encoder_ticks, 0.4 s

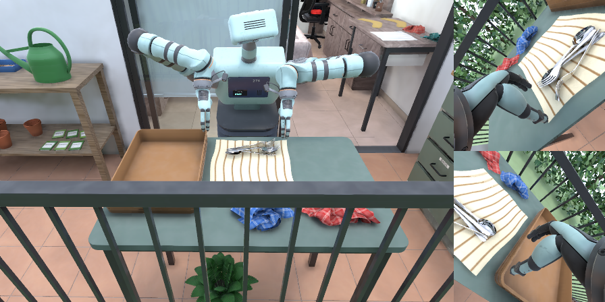R joints 154 76 -110 122 -111 81 -129, 527 -157 947, -9 0 -100, 100 0 -9, 65, tips 13 0 105, 17 77 106, 4 80 105. L joints 123 72 -79 135 106 -101 123, 489 121 889, -3 0 -100, -100 0 3, 62, tips 13 -2 106, 17 -75 106, 4 -78 105. Torso joints 81. Base. Camera 1416 -46 1468, -81 -4 -59, -3 100 -2
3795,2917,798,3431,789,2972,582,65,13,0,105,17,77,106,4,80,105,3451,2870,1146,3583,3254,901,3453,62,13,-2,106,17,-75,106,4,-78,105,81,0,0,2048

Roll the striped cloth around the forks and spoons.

3775,2880,809,3495,738,2958,704,40,13,15,105,17,66,106,4,67,105,3432,2878,1142,3608,3218,910,3470,36,13,-15,105,17,-63,106,4,-60,105,81,0,0,2048
